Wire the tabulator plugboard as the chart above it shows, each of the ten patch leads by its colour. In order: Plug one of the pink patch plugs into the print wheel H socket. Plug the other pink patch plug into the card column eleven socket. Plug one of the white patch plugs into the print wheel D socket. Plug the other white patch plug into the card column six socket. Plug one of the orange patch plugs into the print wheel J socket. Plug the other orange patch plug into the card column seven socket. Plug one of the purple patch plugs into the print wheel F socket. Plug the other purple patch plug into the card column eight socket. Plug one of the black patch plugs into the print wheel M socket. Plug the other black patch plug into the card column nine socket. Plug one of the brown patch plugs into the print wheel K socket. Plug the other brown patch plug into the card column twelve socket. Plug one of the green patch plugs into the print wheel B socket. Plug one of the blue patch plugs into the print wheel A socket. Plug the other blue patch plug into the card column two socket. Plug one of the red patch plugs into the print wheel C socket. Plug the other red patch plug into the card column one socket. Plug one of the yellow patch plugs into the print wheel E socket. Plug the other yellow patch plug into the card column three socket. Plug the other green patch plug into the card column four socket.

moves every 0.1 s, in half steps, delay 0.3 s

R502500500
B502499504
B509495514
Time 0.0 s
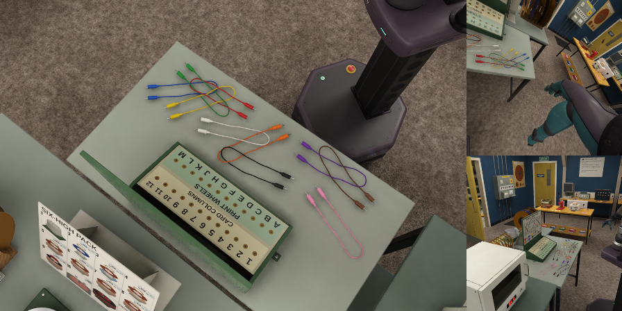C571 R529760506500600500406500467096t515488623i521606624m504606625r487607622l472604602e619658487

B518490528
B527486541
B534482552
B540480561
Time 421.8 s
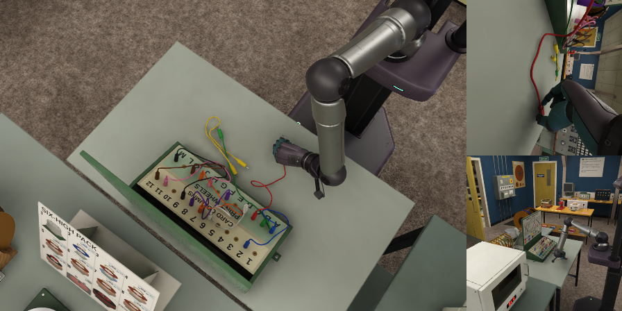C571 R541838376495566575400500494010t514529624i515564625m506544574r490540566l479539560e554721375

Rt500505500i500495500
Rt501505500i501494500
Rt501505500i501493500
Rt501504498i501494498
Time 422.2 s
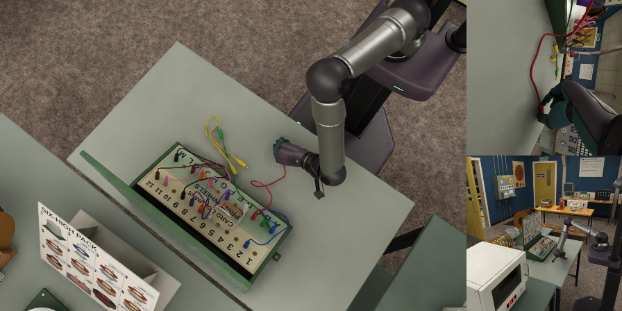C571 R540837376495566575400500494004t514535625i515562626m506544574r490540566l479539560e554721375

Rt501509497i502489496m500499498r500500498l500500498
Rt502515494i503484493m500500497r500500497l501500497
Rt502515494i503483493
Rt502516494i503483494m500500497r500500497l501501497
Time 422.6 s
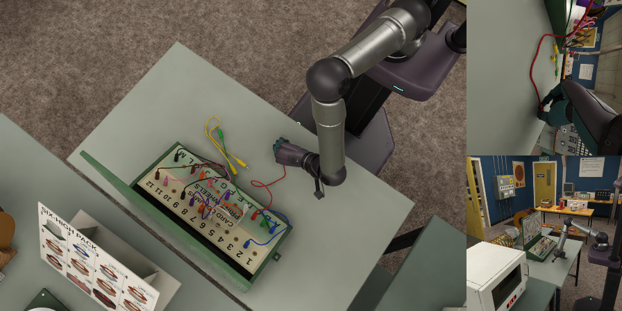C571 R540837376495566575400499494001t515537625i515561626m506544574r490540566l479539560e554721375

Rt502515495m500500497r500500497
Rm500500497l500500498
Rm500500497r500500497l500500498
hold
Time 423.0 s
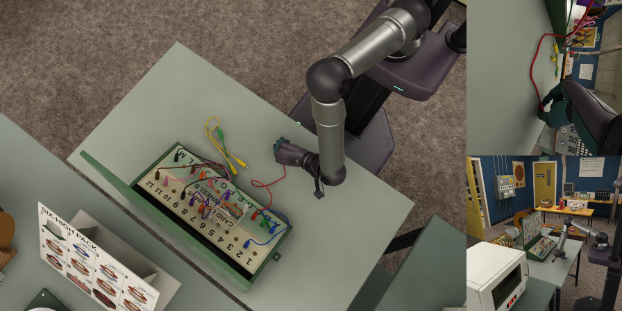C571 R540837376495566575400499494000t515538624i516560625m506544571r490540562l479540556e554721375

Rm500500497r500501497l500501498
R502494502500502498500
R502482502500506498500m500500497l500501498
R503458494500508500500m500500497r500501499
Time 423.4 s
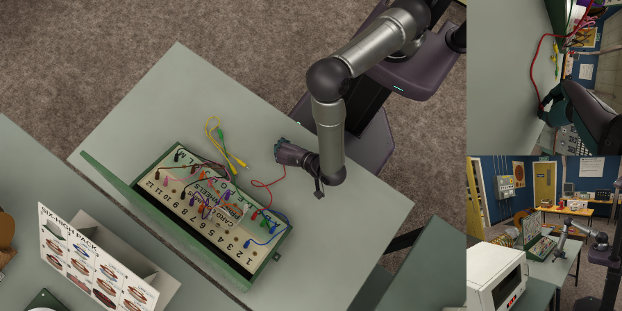C571 R540837376495566575400499494000t515538624i516560626m507544567r490540559l479540553e554721375

R502428484498506502500t501510496i502488496l500501499
R505402464487508504500t501506498i501492498m500501498r499501499
R506386440470514510500m500501500r499502500
R506384424453524516500t501507498m500500501
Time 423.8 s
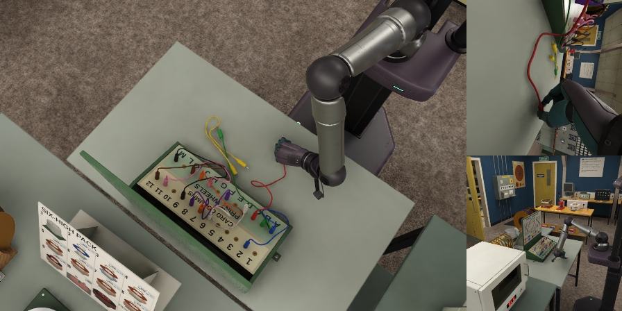C571 R541834375498566575400500497000t515538624i516560626m507544564r490541557l478541551e554717376

R504394414439534520500r500501501l501500501
R500410409430542525500
R494424408428548527500
R492438408428552529500
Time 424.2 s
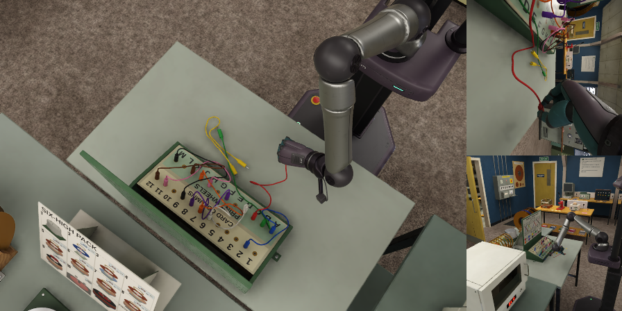C571 R542817365499578563400494506001t515537624i516560626m507545563r490543557l478542551e558701382

R488448408430556529500
R488456408431558531500
R484462407433560535500
R483468405434560538500
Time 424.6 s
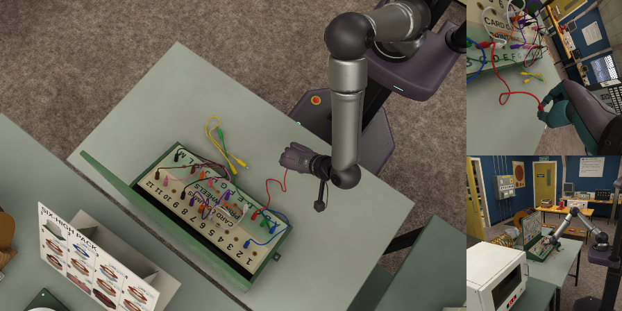C571 R541805348498596527408487537001t515537624i516560626m507545564r490543557l479542552e562693386

R479476404438560542500
R477482402440558544500
R473490402441558549500
R469496401441554551500
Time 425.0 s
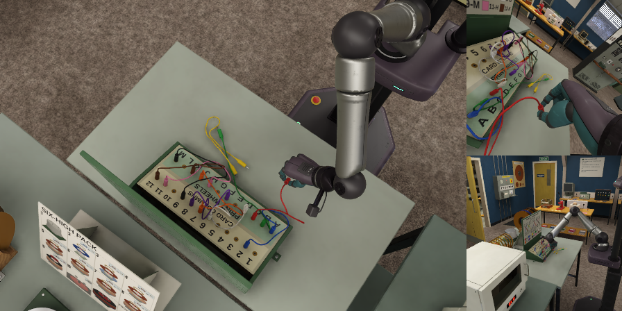C571 R537799331481598493429491569001t515537624i516560626m507545564r490543558l479542552e565693382

R465504398440552555500
R460514396442546555500
R453526397447540551500t501509498i501491497r500500499
R452538405456530542500t502511497i502489496l500500499
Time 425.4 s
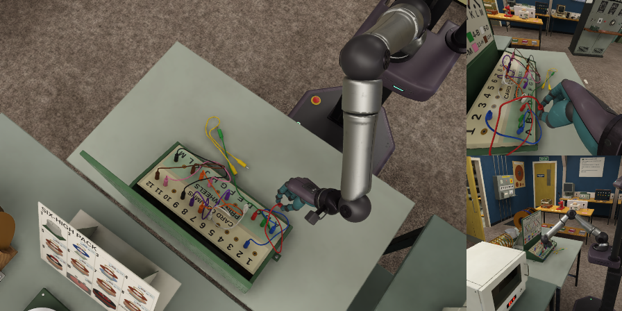C571 R531797313450583474456502590001t515537624i516560626m507545564r490543558l479542552e571703370

R454548421470520530500t502512496i502487496m500500499
R463548445483510518500t502514495i502486495r500500499
R474540466t502515494i502485494
R484528484t502516494i503484494
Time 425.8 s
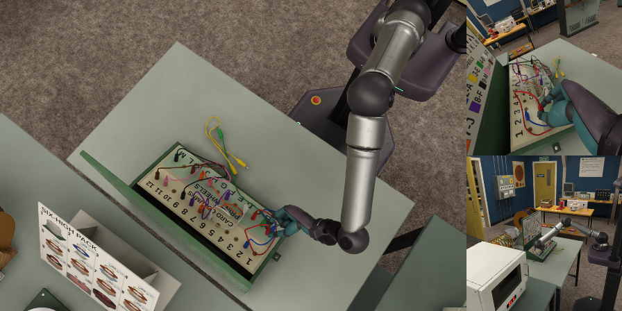C571 R523801296424557468474518595000t515537625i516559626m507545564r490543557l479542551e577722357

Rt502511496i502489496
Rt501507498i501493498
hold
Rm500500501l500500501
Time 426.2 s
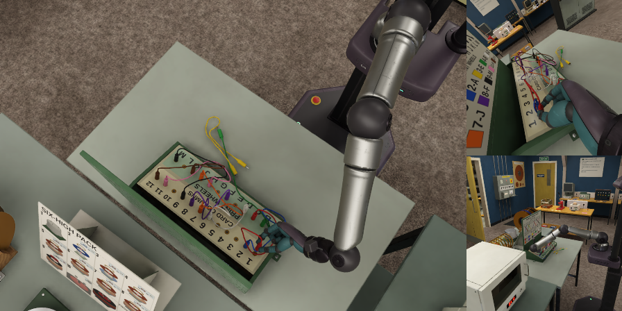C571 R519807290420551468476522595000t515537624i516559625m507545563r490543556l478542551e578732354

Rr500500501
R499496504
R503486506500492502500
R507474509501484504500
R508468513507468509500
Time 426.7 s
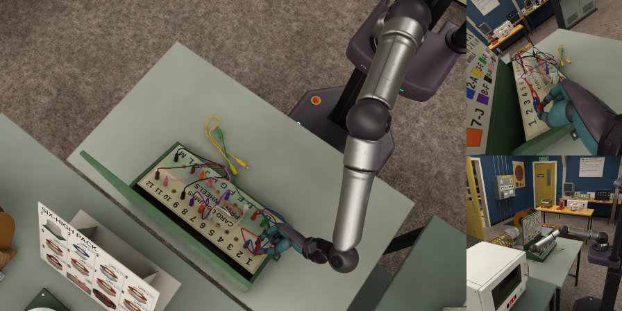C571 R518808290420551468475521595000t515537624i516560626m507545564r490543557l478542552e578732354

R506470515510456513500
R502480516512444516500
R498492516514438518500t501508498i501491498
R494504511514438518500t501507498i501492498
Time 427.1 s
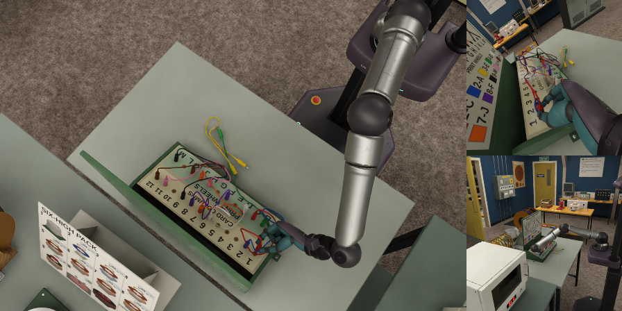C571 R519804290423549460464519592000t515537624i516560626m507545564r490543557l478542552e578723356

R493516507514442516500
R492528503511452512500
R492534499509464509500
R494526499
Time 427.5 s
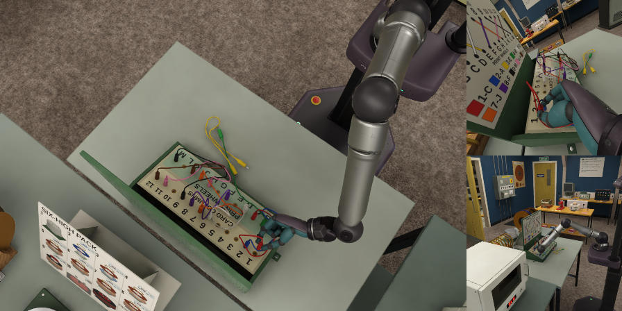C571 R519803291435545439434507575000t515537624i515560626m507545564r490543557l478542552e578714360

R496514499502490502500
hold
hold
hold
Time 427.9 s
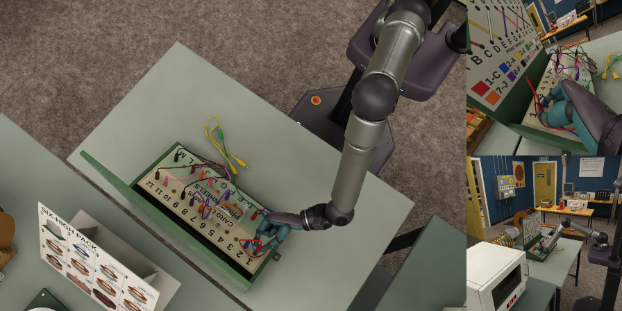C571 R518808290445546430421500561000t515537624i515560626m507545564r490543557l478542552e577715359

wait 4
R498498502
hold
hold
R499498504
hold
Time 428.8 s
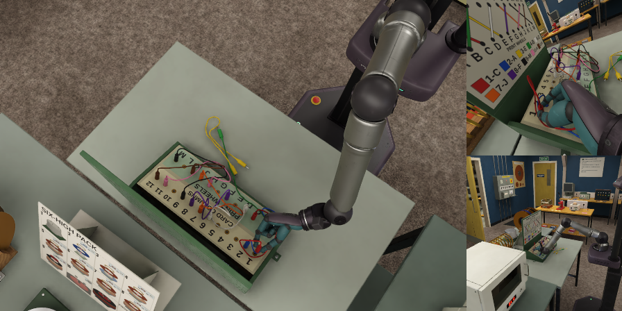C571 R518808290446546429420500560000t515537624i515560626m507545564r490543557l478542552e577715360

Rt501509498i502491497
R498502502t501509497i502490497r500500499
R496508501
R494512499t501510497m500500499l500500499
R494512499
R496512499
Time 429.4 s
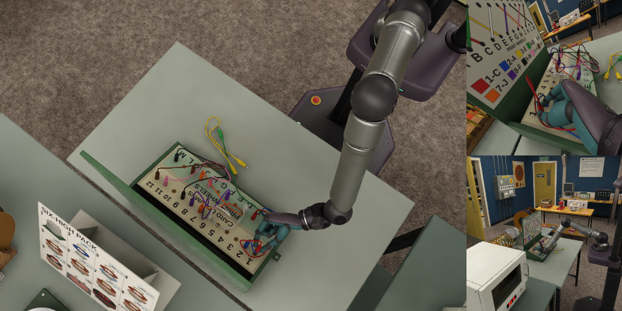C571 R518808290446546429420500560000t515537625i516559626m507545564r490543557l478542552e577715360

R498512500
R498508500t501511496i501488496
Rt502513495i502486495
Rt501515495i502484494
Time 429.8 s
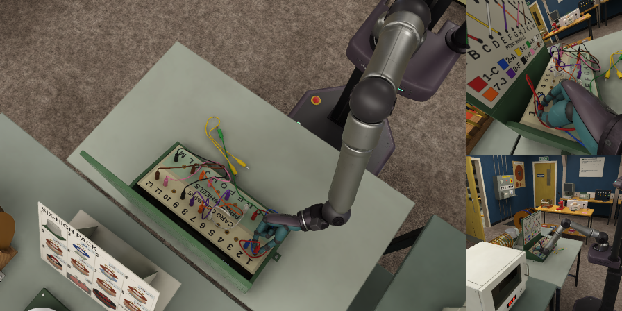C571 R517810290446546429420500560000t515537624i516560626m507545563r490543556l478542551e576717359

Rt502517494i503483493r500501499
Rt502518494i503481493
Rt502520493
Ri503481493
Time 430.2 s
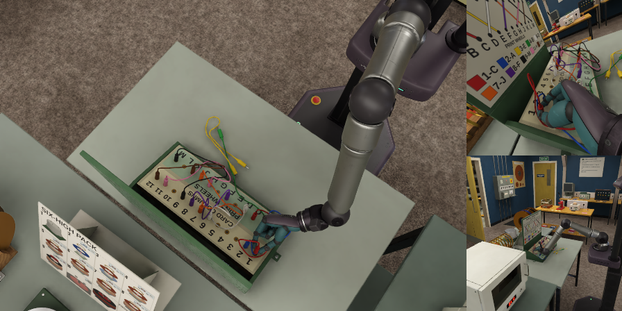C571 R517811290446546429420500560000t515537624i516559626m507545563r490543556l478542551e576717359

R500502500t502518493i503481493
R500504500
R500506498
R502510498500502502500
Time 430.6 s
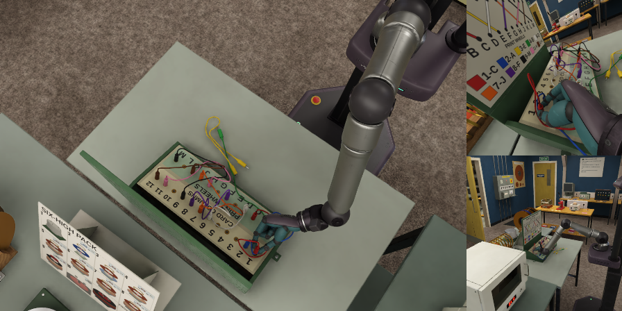C571 R517811290446546429420500560000t515538624i515559626m507545563r490543556l478542551e576717359

R502512498501502504500t501517494i503482493
R503514496503502506500
R501514496
hold
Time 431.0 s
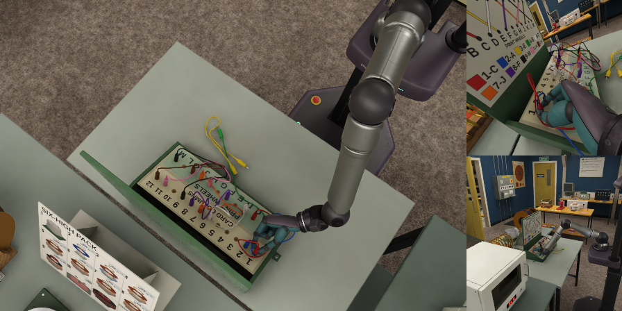C571 R517811289446546430421499561000t515538624i515559626m507545563r490543556l478542551e577719358

Rt502517494i503483494
hold
hold
R500510500500502502500t502522491i504478491
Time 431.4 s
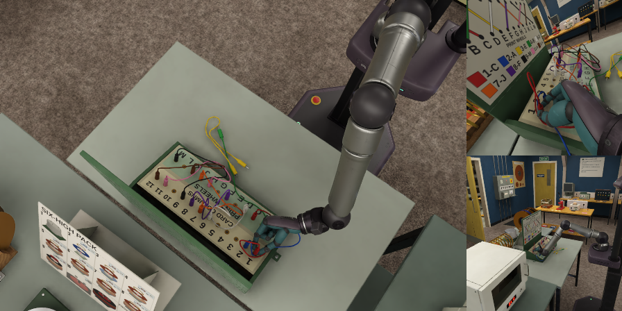C571 R517812289444545431421496561000t515538624i516559626m507545563r490543556l478542551e577720357

R500512500t502523491i504477490
R500514500502502502500i503476490
R498514500501502504500
R500518498503502504500
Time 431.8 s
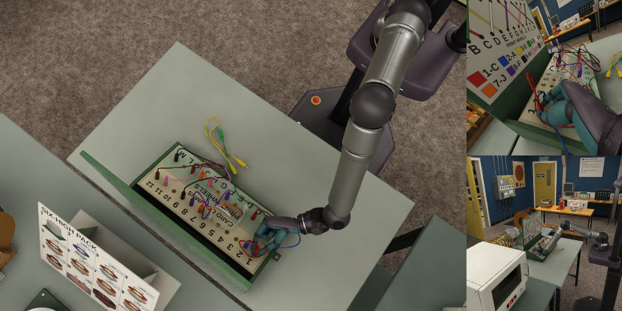C571 R517812289444545431421496561000t516538624i519559626m507545563r490543556l478542551e578721357

R501520496503502504500
R501522494503502504500
R501522494504502503500
R501522494502502502500
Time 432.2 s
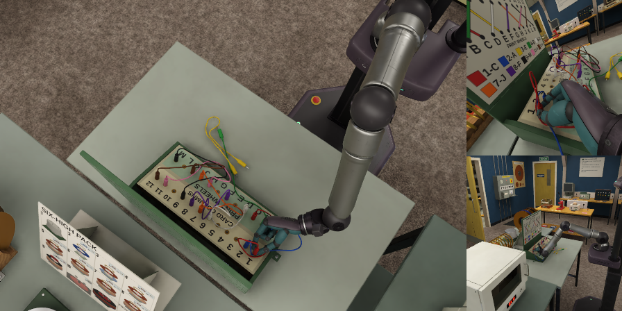C571 R517813289442545432422492562000t518539624i515559626m507544563r490543556l478542551e578723356

hold
hold
hold
hold
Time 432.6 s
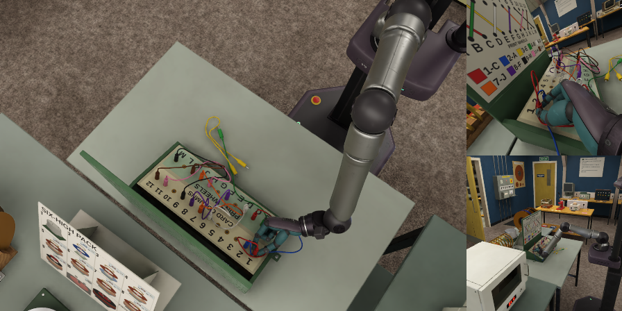C571 R517814289440544434423489563000t520539624i515559626m507544563r490543556l478542551e579725355

hold
R501520496500502498500
R501524496502502500500
hold
R501524496
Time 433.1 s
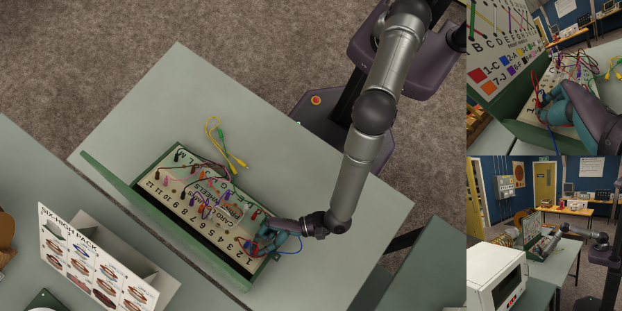C571 R517814289439544434423489563000t521540624i515559626m507544563r490543556l478542551e579725355

hold
R499522496500500498500
hold
hold
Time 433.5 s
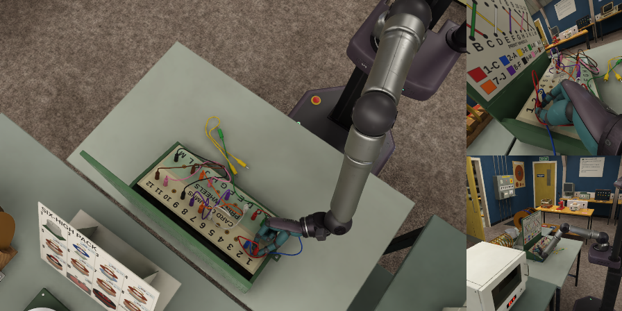C571 R518814289438544435424487563000t522540624i515559626m507544563r490543556l478542551e580727355

R498506500495498491500t496518492i504478491m500500501r499499501
R496494503490496485500t494507496i502488495m500499504r500497503l500499501
R496492503t493495500i501499499m499499510r500499505l501498505
R496492503493496491500t493491501i500504500r500499506l501498508
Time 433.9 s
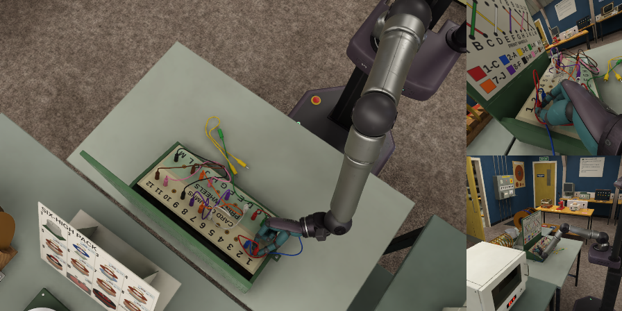C571 R518815289439544435423487563000t523540624i515559626m507544563r490543556l478542551e579726355

R499492504t494492500r500499504l501499507
R499490504t497494500i499504500m500500502r500500503l500499505
R499482508495498495500t499498500i499501500m500500502r500500503l500500504
R499476510493498491500l500500503
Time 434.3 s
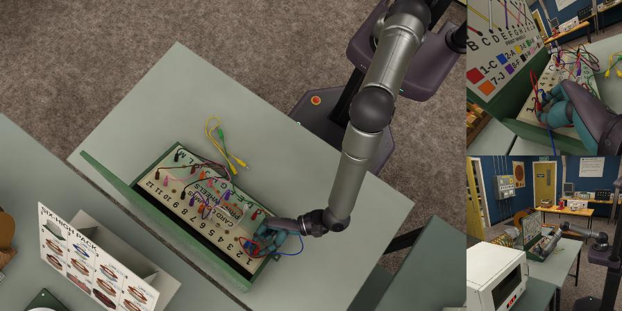C571 R517814289443546432422495562006t515532624i516562626m506543572r490541562l479539558e578722357

R499472510t501501500
R499474510497498496500r500499501
hold
Rl501500500
